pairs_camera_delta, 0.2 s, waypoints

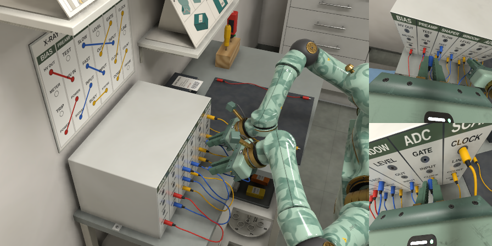R 90 61 1334, -71 30 64, 38 -60 71, 12. L 86 126 1123, -71 31 63, 37 -59 71, 12. Base. Camera 1891, 0 -76 -65

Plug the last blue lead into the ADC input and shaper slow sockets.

R: position x=-17 y=-7 z=+5 rotation rx=-0.1 ry=+0.5 rz=+0.0 grip=-12 | L: rotation rx=+0.2 ry=+0.0 rz=+0.0 grip=-12 | base forward=+0 left=+0 turn_left=+0.0
